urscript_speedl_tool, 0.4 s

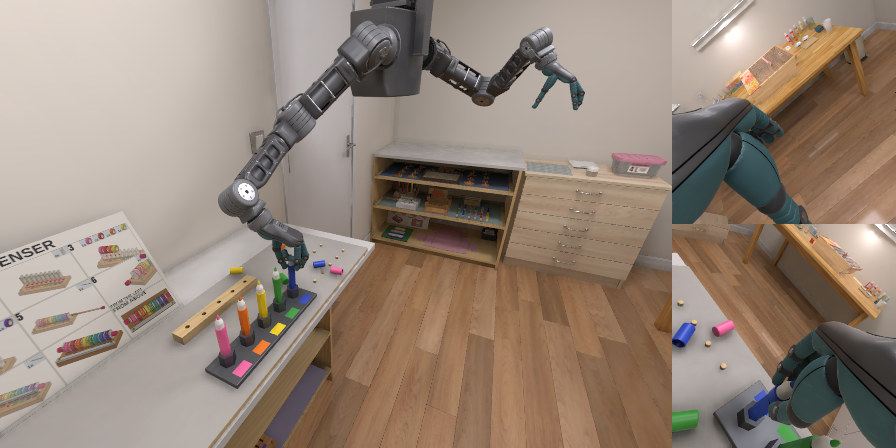R -126 444 682, 1 100 0, 100 -1 -2, 17, tips 15 31 125, 24 63 126, 6 63 126, -10 40 66. L 755 93 1118, 0 100 0, -81 0 59, 96, tips 15 12 123, 21 -106 124, 4 -106 125, -13 -107 122. Base. Camera 570, -1 43 90, 100 1 0

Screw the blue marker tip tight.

speedl(in_tool([-0.001, 0.001, 0.000, 0.00, -0.01, 0.74]), a=5) # right
rq_move(255) # right
set_thumb([0.004, 0.024, -0.008]) # right
set_index([-0.002, -0.007, -0.003]) # right
set_middle([0.000, -0.008, -0.005]) # right
set_ring([0.000, 0.000, -0.004]) # right
speedl(in_tool([0.000, 0.000, 0.000, 0.00, 0.00, 0.00]), a=5) # left
rq_move(0) # left
set_thumb([0.000, 0.000, 0.000]) # left
set_index([0.000, 0.000, 0.000]) # left
set_middle([0.000, 0.000, 0.000]) # left
set_ring([0.000, 0.000, 0.000]) # left
set_base([0.000, 0.000, 0.000])
